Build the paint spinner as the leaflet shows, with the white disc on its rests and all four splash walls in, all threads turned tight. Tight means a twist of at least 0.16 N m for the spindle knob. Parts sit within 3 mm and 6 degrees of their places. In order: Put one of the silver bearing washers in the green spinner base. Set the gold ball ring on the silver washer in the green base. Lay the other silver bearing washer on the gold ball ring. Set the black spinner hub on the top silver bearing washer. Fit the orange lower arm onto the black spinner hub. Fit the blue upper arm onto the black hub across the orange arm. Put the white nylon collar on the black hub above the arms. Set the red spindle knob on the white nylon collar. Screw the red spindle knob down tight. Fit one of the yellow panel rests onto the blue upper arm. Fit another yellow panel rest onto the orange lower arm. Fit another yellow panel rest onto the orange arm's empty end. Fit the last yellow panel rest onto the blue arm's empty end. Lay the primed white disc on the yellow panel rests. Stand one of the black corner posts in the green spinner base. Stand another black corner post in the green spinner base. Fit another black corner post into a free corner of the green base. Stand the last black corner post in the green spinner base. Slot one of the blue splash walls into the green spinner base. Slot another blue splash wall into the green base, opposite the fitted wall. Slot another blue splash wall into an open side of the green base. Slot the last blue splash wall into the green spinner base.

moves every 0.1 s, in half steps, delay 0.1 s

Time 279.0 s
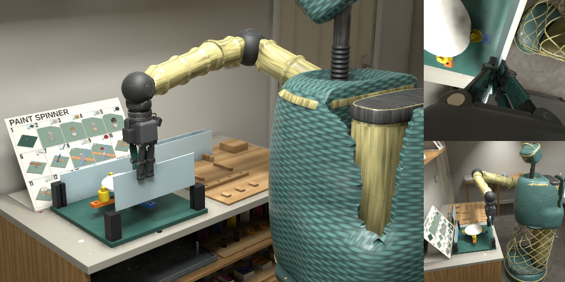C517 R453638632501600501567500426003e531568723

R502506500
hold
hold
hold
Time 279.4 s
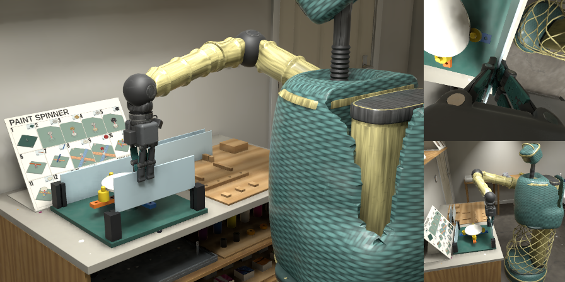C517 R453640632500600500567500426003e531569724

R500516500
R500532502
R500546500
R500550498e493530505
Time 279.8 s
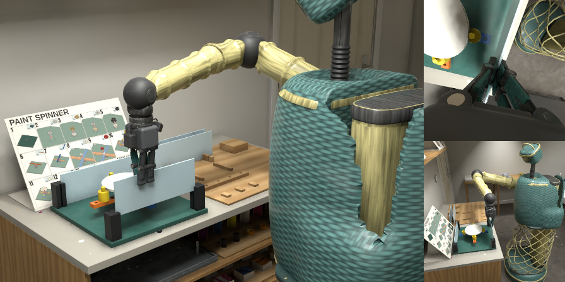C517 R453643632500600500567500426003e530570724

R502552500
R502548500
R500534500
R500520498
